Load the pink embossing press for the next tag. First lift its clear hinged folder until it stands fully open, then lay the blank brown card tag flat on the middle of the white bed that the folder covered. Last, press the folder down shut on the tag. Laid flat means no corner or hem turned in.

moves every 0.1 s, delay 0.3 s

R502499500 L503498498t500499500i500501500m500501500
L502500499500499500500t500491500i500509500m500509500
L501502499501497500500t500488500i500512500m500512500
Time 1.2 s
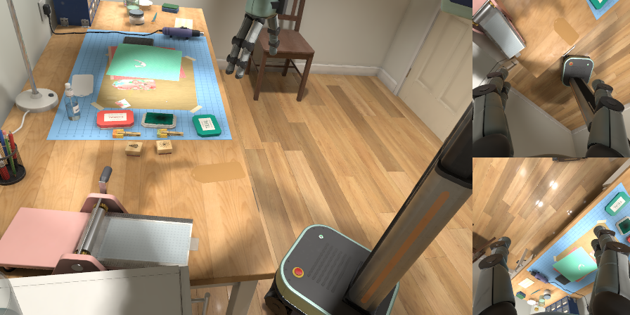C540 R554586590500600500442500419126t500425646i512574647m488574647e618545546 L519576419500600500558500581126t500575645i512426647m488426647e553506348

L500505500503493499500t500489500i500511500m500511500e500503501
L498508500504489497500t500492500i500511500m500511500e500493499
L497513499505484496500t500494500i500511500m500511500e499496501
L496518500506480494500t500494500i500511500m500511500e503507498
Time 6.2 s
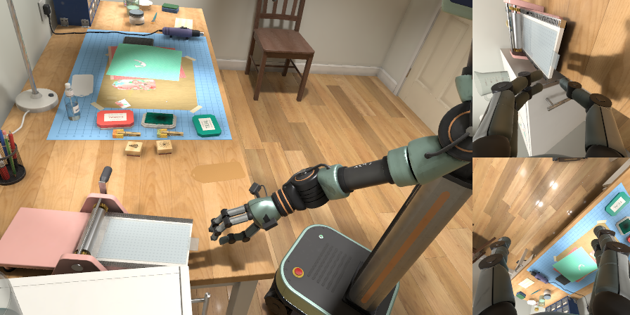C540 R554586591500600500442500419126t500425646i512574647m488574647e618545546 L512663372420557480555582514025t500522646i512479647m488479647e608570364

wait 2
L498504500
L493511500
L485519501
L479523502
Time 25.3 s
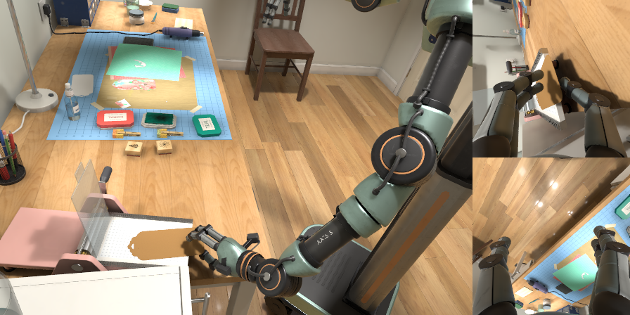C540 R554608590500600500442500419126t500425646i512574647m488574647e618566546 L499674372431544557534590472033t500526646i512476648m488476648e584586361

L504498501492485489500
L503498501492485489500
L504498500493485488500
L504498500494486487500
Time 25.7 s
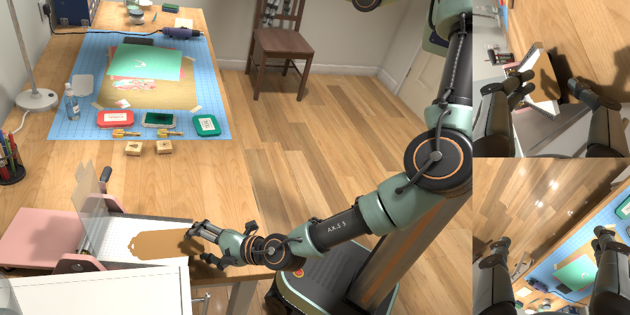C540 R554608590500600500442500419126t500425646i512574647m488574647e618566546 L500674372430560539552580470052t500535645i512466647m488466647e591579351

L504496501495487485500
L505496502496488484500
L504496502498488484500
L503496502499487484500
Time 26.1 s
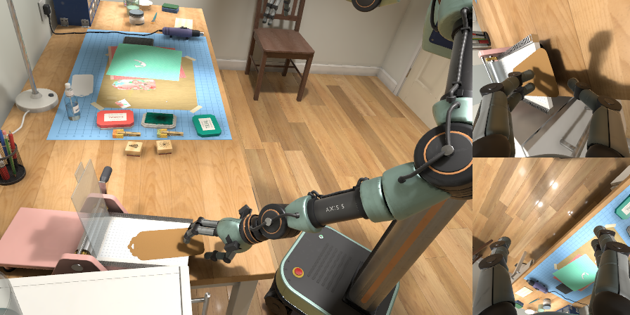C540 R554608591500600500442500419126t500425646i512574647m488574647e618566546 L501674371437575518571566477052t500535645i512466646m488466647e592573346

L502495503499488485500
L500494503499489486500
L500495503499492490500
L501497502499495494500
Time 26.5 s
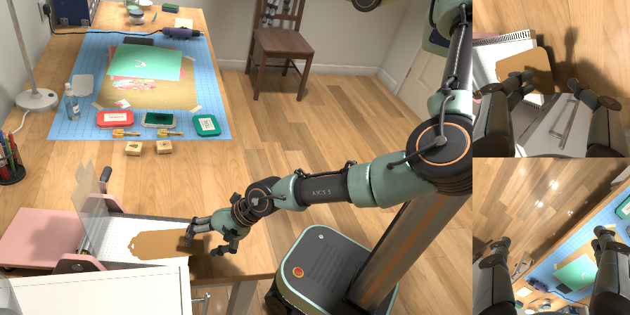C540 R554608590500600500442500419126t500425646i512574647m488574647e618566546 L503674372454588506588547489052t500535645i512466646m488466647e587570345

L501497501500497497500
hold
hold
L501499500
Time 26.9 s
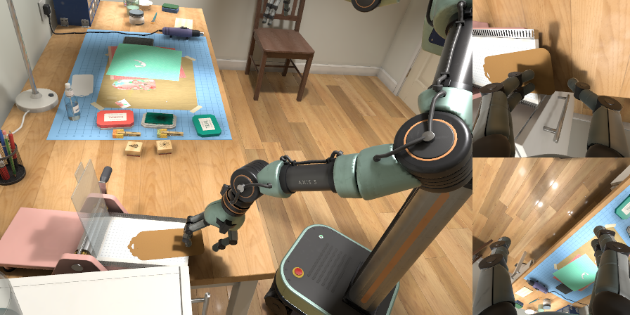C540 R554608590500600500442500419126t500425646i512574647m488574647e618566546 L503673373466594500594534499052t500535645i512466646m488466647e582570347

hold
L501503500
L501507500
L500506500500501500500
L498501499500502500500
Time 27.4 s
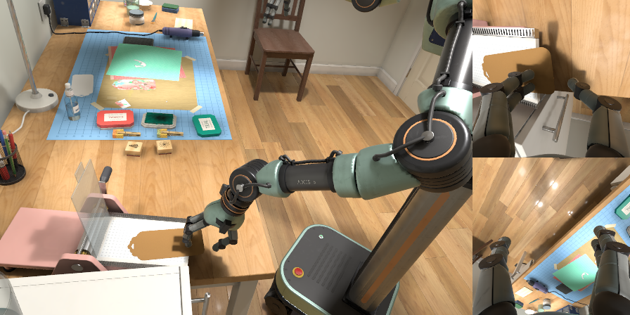C540 R554608590500600500442500419126t500425646i512574647m488574647e618566546 L503673373466594500594534499052t500535645i512466646m488466647e582570347

L493500497500504500500
L489500496500506500500
L485500495500508500500
L484500494500508500500
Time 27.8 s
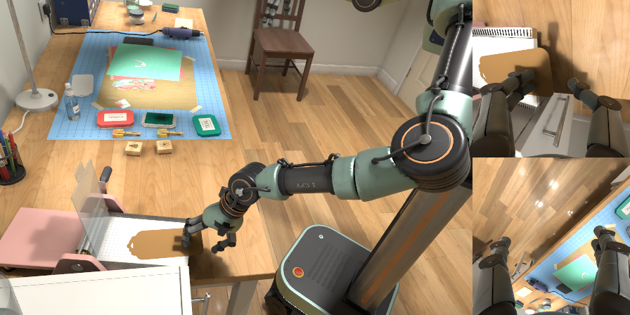C540 R555608591500600500442500419126t500425646i512574647m488574647e618566546 L502674373466594501594534497052t500535645i512466646m488466646e582573349

L485500494500508500500
L487500495499507500500
L491500496499505500500
L495500498500504499500
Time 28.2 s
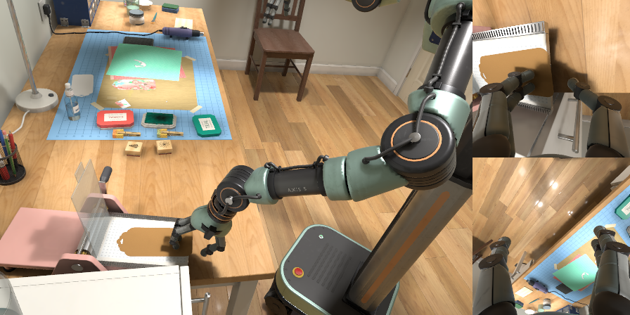C540 R554608591500600500442500419126t500425646i512574647m488574647e618566546 L495675371466594505593535487052t500535645i512466646m488466646e579574351

L498496498i500500501
L500491499
L501492500
hold
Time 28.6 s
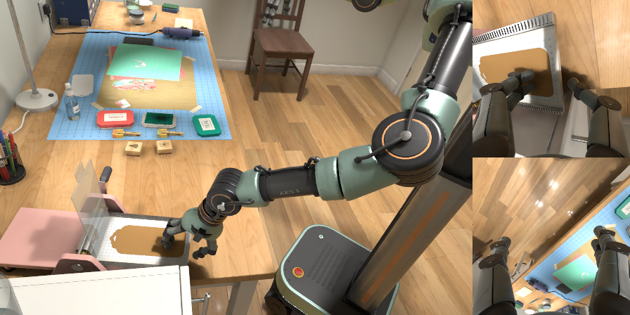C540 R554608591500600500442500419126t500425646i512574647m488574647e618566546 L491674369466594508592534480052t500535645i512466646m488466646e576575353

L502498500i500500499
hold
L501497500t500497500i500504500m500503500
L501492500t500488500i500512500m500512500
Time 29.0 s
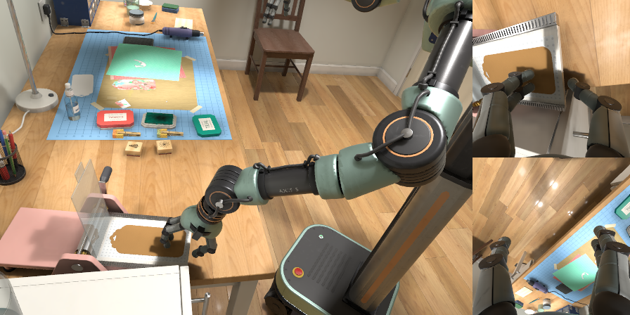C540 R554608590500600500442500419126t500425646i512574647m488574647e618566546 L491673369467594507592534480052t500535645i512466647m488466647e576573352

L500484501t500488500i500512500m500512500
L494471503499498501500t500498500i500502500m500502500
L487460505499496502500t500498500i500502500m500502500
L480453508498495502500
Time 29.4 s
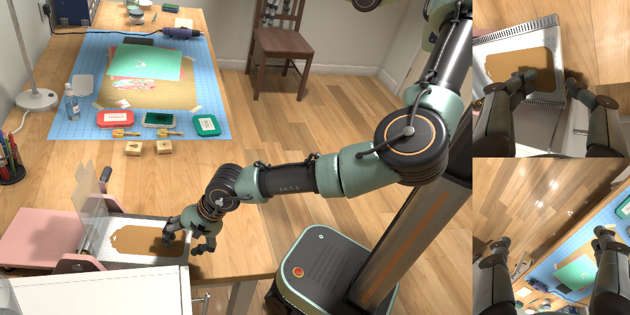C540 R554608590500600500442500419126t500425646i512574647m488574647e618567546 L491671369467594507592534480039t500528646i512473647m488472647e576572351

L476451510498495502500t500497500m500503500
L475452510498494502500i500502500
L474451510498494502500t500498500i500503500m500502500
L475452510497494502500i500501500
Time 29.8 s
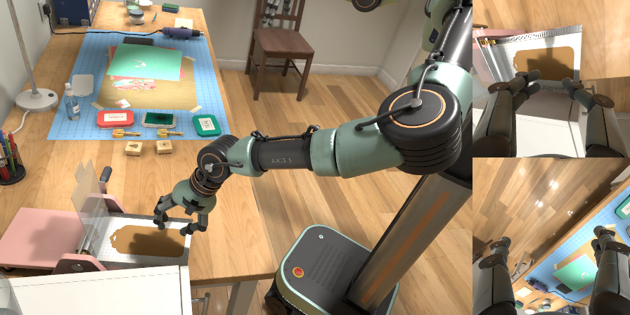C540 R554608590500600500442500419126t500425646i512574647m488574647e618566546 L484654372464593503592536484032t500525645i512476647m488476647e571560346

L475451510497494502500i500501500m500502500
L475452509498494502500t500498500i500501500
L473454507499495502500t500499500
L468460503500496502500
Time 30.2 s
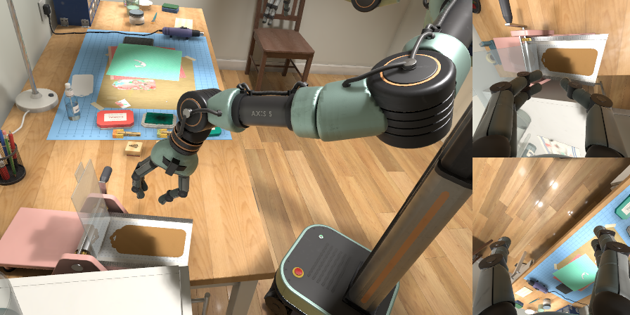C540 R554608590500600500442500419126t500425646i512574647m488574647e618566546 L472634376462592496592538491028t500523645i512478647m488478647e562550345

L463468498501497502500
L460478494503499501500
L459486490504501501500
L464497490504502500500
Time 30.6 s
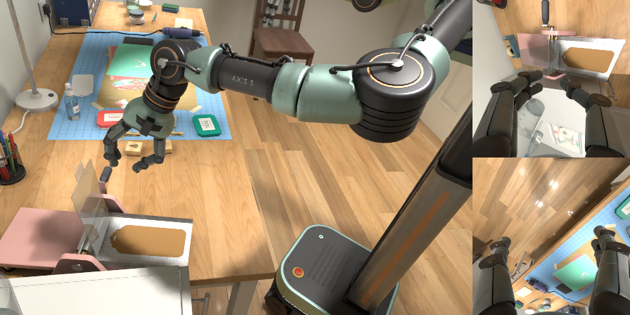C540 R554608590500600500442500419126t500425646i512574647m488574647e618567546 L459616378460591493592540498025t500522645i512479647m488479647e557552350

L470506491503501500500
L483516496502501499500
L496523499500500498500
L502523499499500498500
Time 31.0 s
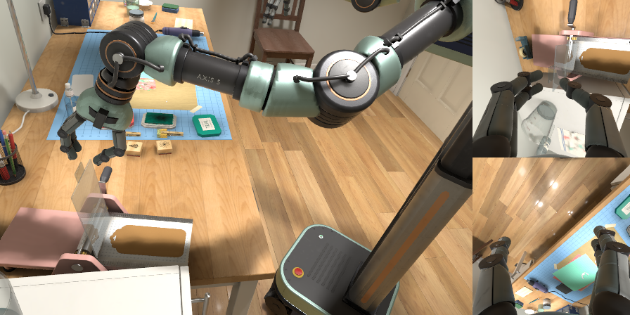C540 R554608590500600500442500419126t500425646i512574647m488574647e618567546 L442613374461592499592539499025t500522645i512479647m488479647e547560366

L503518499499500499500
L503509499
hold
L502499500500500500500
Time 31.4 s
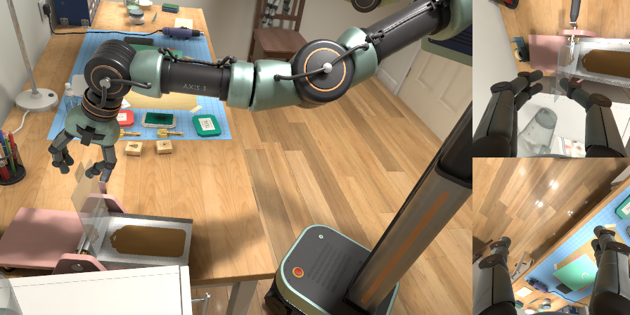C540 R554608591500600500442500419126t500425646i512574647m488574647e618567546 L439622373464593501593536499025t500522645i512479647m488479647e540561377

hold
hold
hold
hold
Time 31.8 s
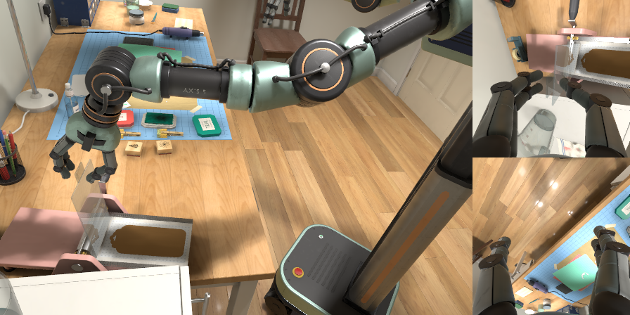C540 R554608590500600500442500419126t500425646i512574647m488574647e618567546 L439624373464593500593536499025t500522645i512479647m488479647e540561379

L503498500
L504497500
hold
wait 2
L508497500499500503500
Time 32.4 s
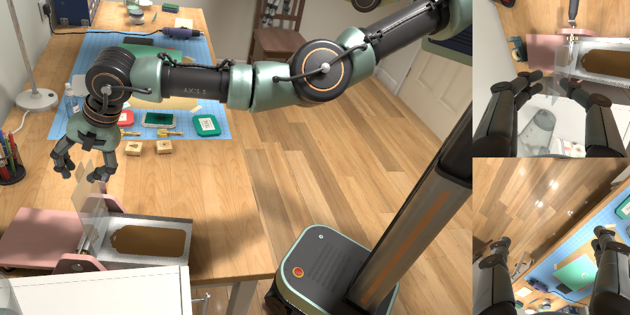C540 R554608590500600500442500419126t500425646i512574647m488574647e618567546 L440624373464593500593536499025t500522645i512479647m488479647e540561378

L515496499498499505500
L523496498497499506500
L528497499497499507500
L532499501496499507500
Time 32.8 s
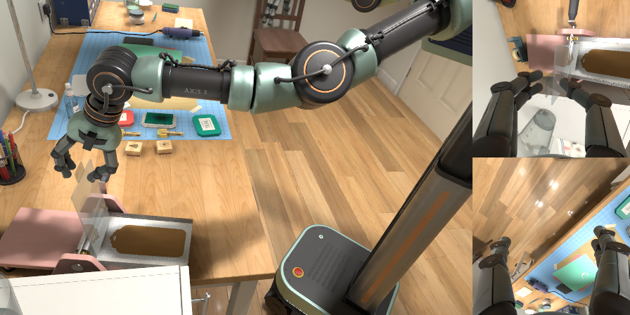C540 R554608591500600500442500419126t500425646i512574647m488574647e618567546 L440623373463593500593537499025t500522645i512479647m488479647e542563376

L536503502495498506500
L539507502494497505500
L543513501494496505500
L547520501494494506500
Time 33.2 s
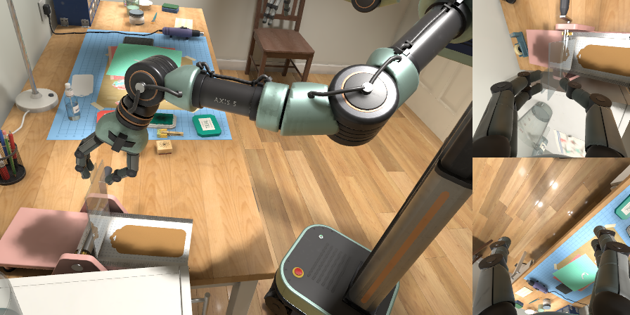C540 R554608590500600500442500419126t500425646i512574647m488574647e618567546 L450623373454589494589546498025t500522645i512479647m488479647e555562358

L549526500495491506500
L548531500496489507500
L542534499498488507500
L538539498499488507500
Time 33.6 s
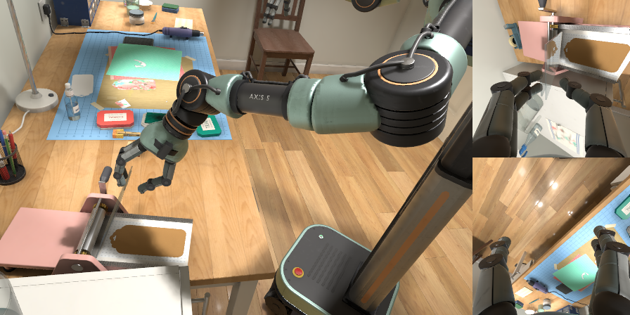C540 R554608591500600500442500419126t500425646i512574647m488574647e618566546 L467628373447583483585553498025t500522645i512479647m488479647e562549346

L533543498501488508500
L529546498503487508500
L523543499504488508500
L517539499505490507500
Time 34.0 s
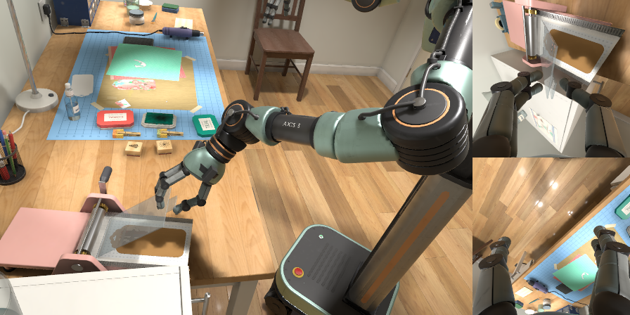C540 R554608590500600500442500419126t500425646i512574647m488574647e618567546 L485643373443577471578562509025t500522645i512479647m488479647e574563345

L512534499505493506500
L508527499504494505500
L505518499503496504500
L503509499502498502500
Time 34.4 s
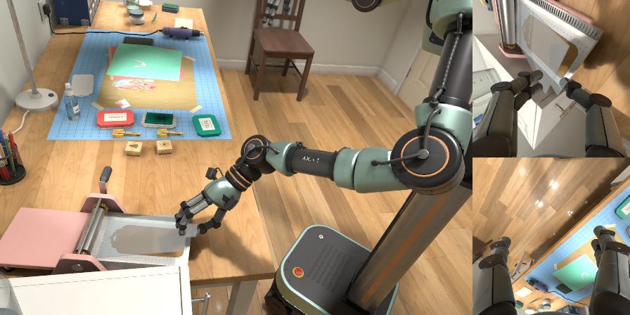C540 R554608590500600500442500419126t500425646i512574647m488574647e618566546 L494662372440572465568569526025t500522645i512479647m488479647e589582355

L502503500
L501502500501499501500
L501503500
L501505500
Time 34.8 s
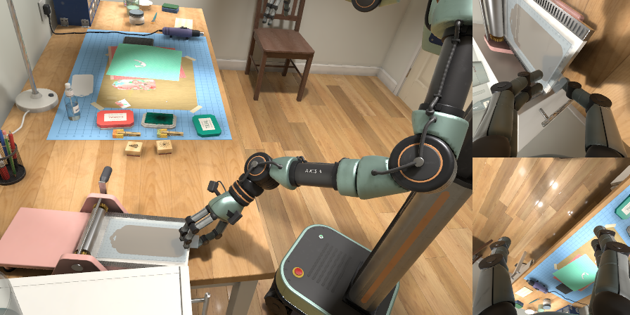C540 R554608591500600500442500419126t500425646i512574647m488574647e618566546 L496671372439571465562571533025t500522645i512479647m488479647e593588361

L501507500
L501509500
L502507500
L501503500
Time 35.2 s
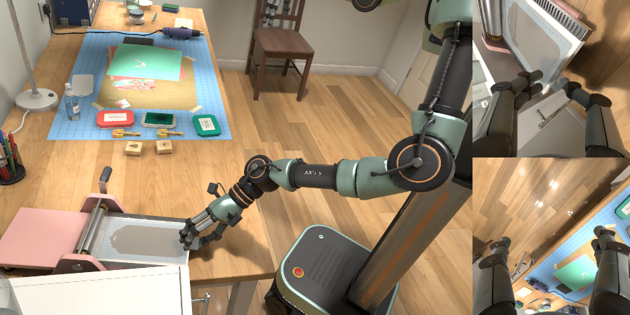C540 R554608590500600500442500419126t500425646i512574647m488574647e618566546 L496673372438570465562571534025t500522645i512479647m488479647e593589362

L501501499501500500500
L501501499
hold
L503499499t500509500i500492500m500492500
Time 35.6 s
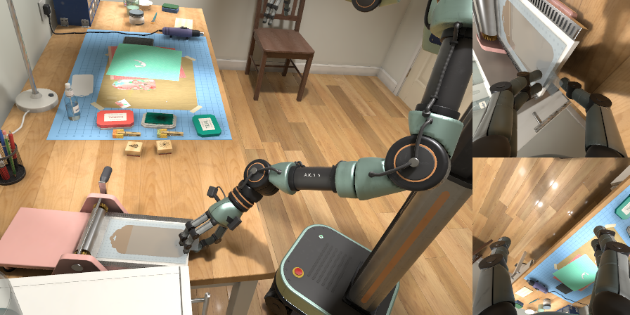C540 R555608591500600500442500419126t500425646i512574647m488574647e618566546 L496675372438570465561571534027t500522645i512478647m488478647e593590364

L505495499t500517500i500482499m500482499
L513490499t500524500i500471498m500471498
L526487499499500500500t500519500i500479500m500480500
L532481498498500501500t500512500i500490500m500490500
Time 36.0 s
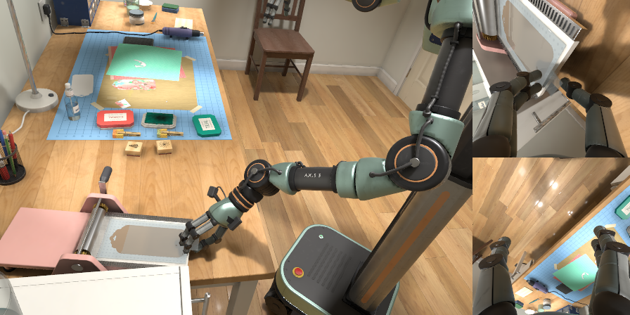C540 R554608591500600500442500419126t500425646i512574647m488574647e618566546 L497675372438570465561571535030t500524646i512476647m488476647e593590364

L529471498496499502500
L525463499495499503500
L524461500495499503500
L523462501495499502500
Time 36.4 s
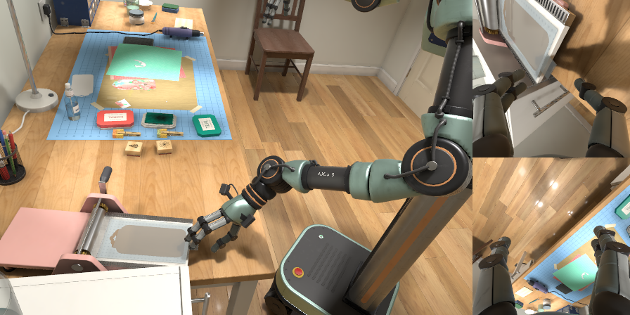C540 R554608590500600500442500419126t500425646i512574647m488574647e618566546 L505671371438570464561571534079t500547646i512451646m488452646e599586357

L523464503496499502500
L521470504497499502500
L516479503498499502500
L508489502
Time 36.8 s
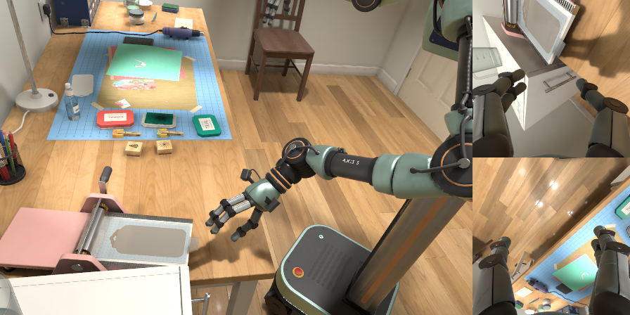C540 R554608591500600500442500419126t500425646i512574647m488574647e618566546 L515655371436565459558576530080t500549646i512451646m488452646e602576347

L503495501
L501498500499500500500
hold
hold
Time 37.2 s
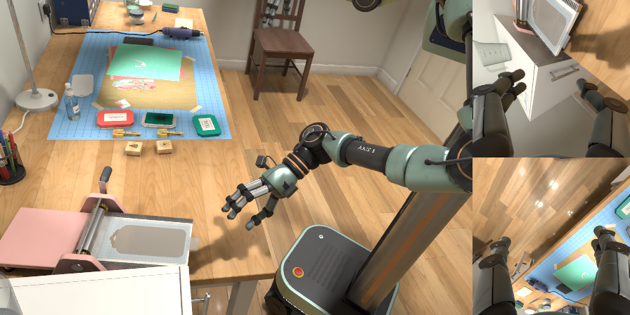C540 R554608591500600500442500419126t500425646i512574647m488574647e618566546 L522646372435563457556578528080t500549646i512451646m488452646e603571343

hold
hold
hold
hold
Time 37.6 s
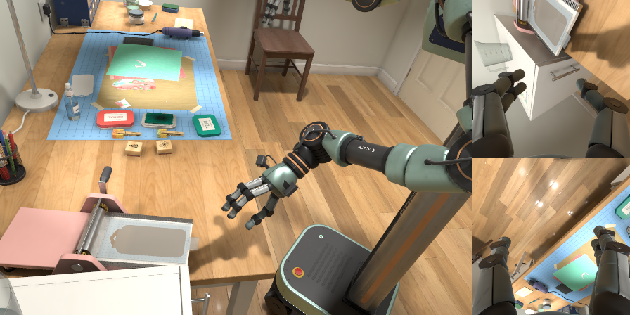C540 R554608591500600500442500419126t500425646i512574647m488574647e618566546 L522646372435562456556578527080t500549646i512451646m488452646e603571343

hold
hold
hold
hold
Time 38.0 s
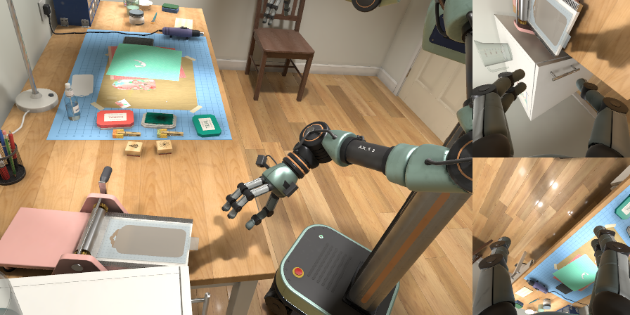C540 R554608590500600500442500419126t500425646i512574647m488574647e618566546 L522646372435562456556578527080t500549646i512451646m488452646e603571343

hold
hold
hold
hold
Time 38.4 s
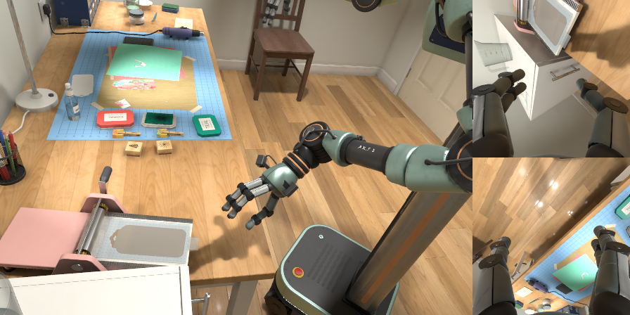C540 R554608590500600500442500419126t500425646i512574647m488574647e618566546 L522646372435562456556578527080t500549646i512451646m488452646e603571343

done
